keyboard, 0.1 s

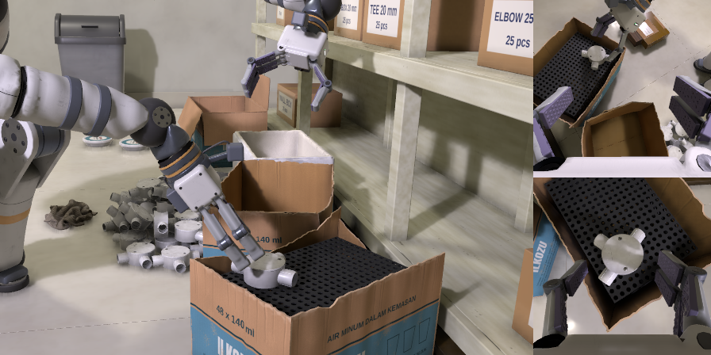R -24 356 824, 58 81 7, 13 0 -99, 90. L 26 170 1034, -36 72 -59, -92 -16 36, 120. Camera 584, 1 29 96, 100 -2 0

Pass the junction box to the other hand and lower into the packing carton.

R> d5 f8
